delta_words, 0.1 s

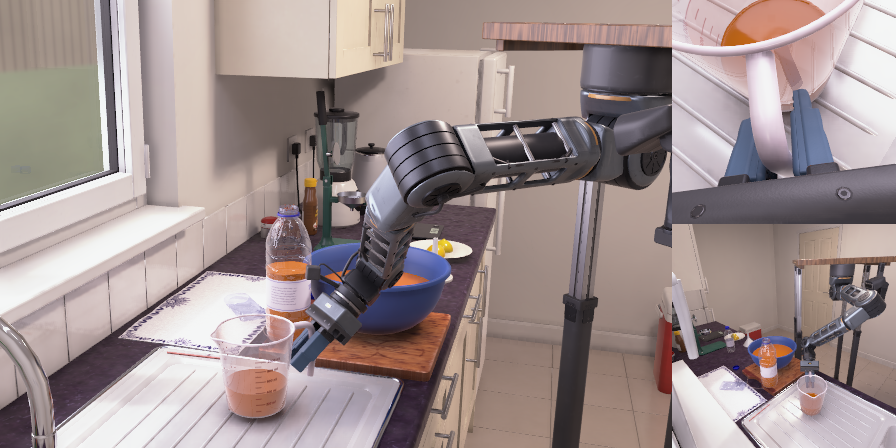R -59 578 1260, -66 68 -32, -44 0 90, 16. Camera 1565, 0 25 97, 100 -2 0

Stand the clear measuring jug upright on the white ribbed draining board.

R down 6 tipleft 1 close 16
